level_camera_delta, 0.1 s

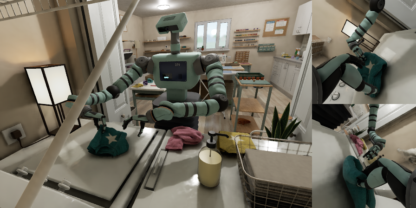R -291 380 672, 23 93 -30, 95 -28 -13, 3, tips 11 26 105, 18 42 105, 3 42 107. L -138 378 652, -49 87 -5, 85 47 -23, 66, tips 13 0 105, 17 -79 105, 3 -79 105. Base. Camera 470, -2 35 94, 100 6 0

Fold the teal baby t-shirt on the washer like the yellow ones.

R500504501500500501497t505530487i498485493m502488493 L507499500501497498501t500500500i500499500m500500500 B500500500
